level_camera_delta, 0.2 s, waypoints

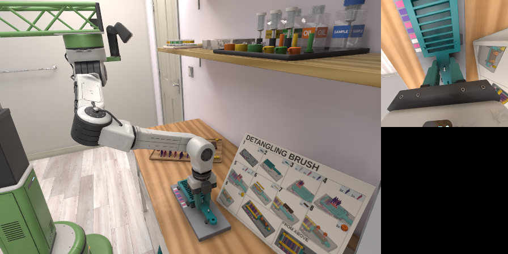R 22 574 635, 0 100 0, 92 0 39, 27. Base. Camera 620, -1 38 92, 100 4 0

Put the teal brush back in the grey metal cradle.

R501508500500500500473 B500500500
